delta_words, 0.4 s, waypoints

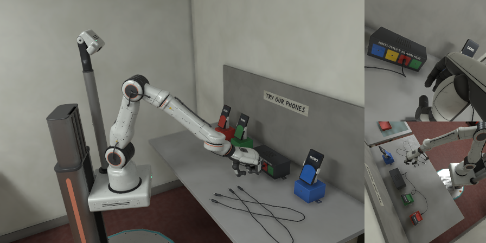R 266 824 1263, 16 98 13, 98 -18 13, 11, tips 24 43 155, 25 90 156, 8 61 105, -14 57 94, -30 56 84. Base. Camera 1697, -3 38 92, 100 7 0

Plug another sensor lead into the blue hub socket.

R left 17 down 18 near 27 tipnear 1 ccw 24 tipleft 4 open 1t500500500i499500500m500500500r500500500l500501500 B500500500
